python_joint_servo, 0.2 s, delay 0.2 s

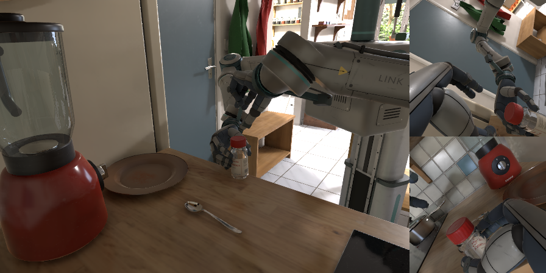R joints 88 50 67 121 -52 21 23, 479 80 60, -10 97 -22, 99 10 1, 36, tips 16 20 122, 20 71 123, 3 71 124, -12 70 120, -28 67 108. L joints 92 68 99 103 -9 -78 -65, 483 116 175, 21 -49 -84, 34 85 -41, 56, tips 15 -12 122, 24 -83 123, 6 -83 123, -9 -31 78, -19 -32 70. Torso joints 785. Camera 744 640 346, -29 -89 -36, -95 32 -3
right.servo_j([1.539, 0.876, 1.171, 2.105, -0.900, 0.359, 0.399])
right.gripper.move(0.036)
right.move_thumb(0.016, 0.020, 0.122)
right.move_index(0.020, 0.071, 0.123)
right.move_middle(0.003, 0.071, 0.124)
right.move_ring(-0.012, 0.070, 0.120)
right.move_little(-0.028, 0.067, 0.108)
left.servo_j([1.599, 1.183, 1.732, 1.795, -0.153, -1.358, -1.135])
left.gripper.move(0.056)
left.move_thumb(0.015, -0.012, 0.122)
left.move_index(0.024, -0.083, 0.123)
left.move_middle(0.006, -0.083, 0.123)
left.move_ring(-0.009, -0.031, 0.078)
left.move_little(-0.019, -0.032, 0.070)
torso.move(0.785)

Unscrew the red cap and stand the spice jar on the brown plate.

right.servo_j([1.535, 0.877, 1.173, 2.105, -0.903, 0.358, 0.401])
right.gripper.move(0.021)
right.move_thumb(0.018, 0.059, 0.105)
right.move_index(0.020, 0.051, 0.118)
right.move_middle(0.004, 0.053, 0.118)
right.move_ring(-0.012, 0.065, 0.119)
left.servo_j([1.676, 0.973, 1.704, 1.661, -0.169, -1.659, -0.910])
left.move_ring(-0.009, -0.031, 0.077)
left.move_little(-0.018, -0.032, 0.071)
